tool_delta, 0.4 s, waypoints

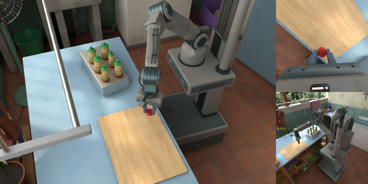R 54 967 764, 1 100 -1, -95 1 32, 31. Base. Camera 1896, 0 74 67, 100 0 0

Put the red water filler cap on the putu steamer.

R424596464500499481490 B500500500
